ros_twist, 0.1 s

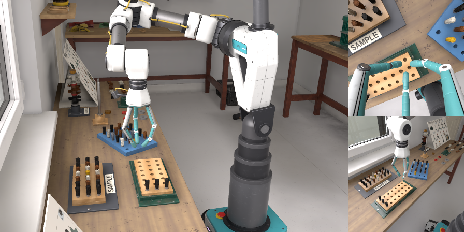R 451 -5 99, 0 1 -100, -87 -49 0, 22, tips 0 -17 200, 15 8 200, -15 9 200. Base. Camera 690 1234 700, -26 -89 -37, -96 27 2

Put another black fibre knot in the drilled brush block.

twist: {linear: {x: 0.059, y: -0.235, z: 0.000}, angular: {x: -0.02, y: 0.02, z: -0.16}}
gripper: {position: 0.022}
thumb: {thumb_x: 0.000, thumb_y: 0.000, thumb_z: 0.000}
index: {index_x: 0.000, index_y: 0.000, index_z: 0.000}
middle: {middle_x: 0.000, middle_y: 0.000, middle_z: 0.000}
cmd_vel: {linear: {x: 0.000, y: 0.000}, angular: {z: 0.00}}
